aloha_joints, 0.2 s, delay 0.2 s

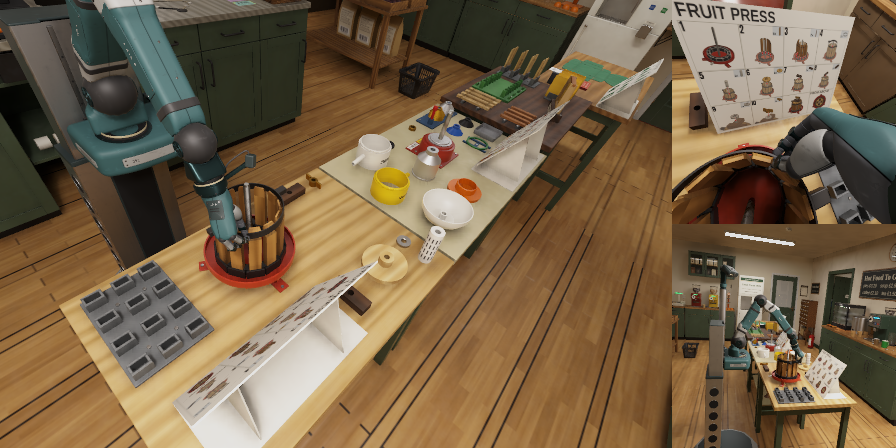R joints 2 18 120 20 53, 543 17 979, -2 48 -88, 64 -66 -38, 0, tips 15 40 124, 20 53 125, 4 55 124. Torso joints 649. Base. Camera 989 -294 1585, -38 59 -71, 75 65 13
[0.039, 0.322, 2.102, 0.341, 0.924, 0.00, 0.015, 0.040, 0.124, 0.020, 0.053, 0.125, 0.004, 0.055, 0.124, 0.649, 0.000, 0.000, 0.000]

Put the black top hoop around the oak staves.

[0.031, 0.325, 2.101, 0.342, 0.935, 0.11, 0.015, 0.040, 0.124, 0.018, 0.065, 0.125, 0.004, 0.068, 0.123, 0.649, 0.000, 0.000, 0.000]
